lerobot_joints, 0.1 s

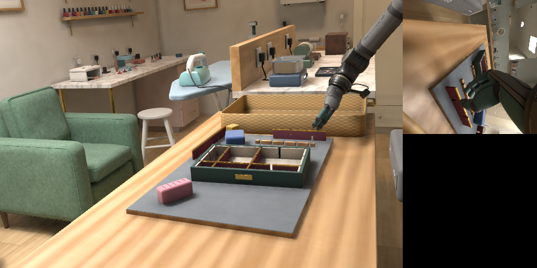R joints 95 27 50 127 36 50 -172, 363 -140 61, 53 -3 -85, 6 100 0, 15, tips 13 26 105, 18 53 105, 4 53 105. Torso joints 524. Base. Camera 253 1054 409, 36 -89 -29, -93 -35 -8
{"j1.pos": 95.4, "j2.pos": 26.9, "j3.pos": 49.7, "j4.pos": 126.9, "j5.pos": 35.9, "j6.pos": 49.7, "j7.pos": -172.2, "grip.pos": 18, "thumb_x.pos": 12.8, "thumb_y.pos": 25.8, "thumb_z.pos": 104.6, "index_x.pos": 18.1, "index_y.pos": 53.0, "index_z.pos": 105.0, "middle_x.pos": 3.7, "middle_y.pos": 53.2, "middle_z.pos": 105.4, "t1.pos": 523.5, "forward.pos": 0.0, "left.pos": 0.0, "turn_left.pos": 0.0}

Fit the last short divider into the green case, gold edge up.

{"j1.pos": 95.0, "j2.pos": 31.9, "j3.pos": 49.9, "j4.pos": 126.2, "j5.pos": 32.6, "j6.pos": 45.9, "j7.pos": -171.2, "grip.pos": 19, "thumb_x.pos": 12.7, "thumb_y.pos": 25.8, "thumb_z.pos": 104.6, "index_x.pos": 18.1, "index_y.pos": 53.1, "index_z.pos": 105.0, "middle_x.pos": 3.8, "middle_y.pos": 53.8, "middle_z.pos": 105.4, "t1.pos": 523.2, "forward.pos": 0.0, "left.pos": 0.0, "turn_left.pos": 0.0}
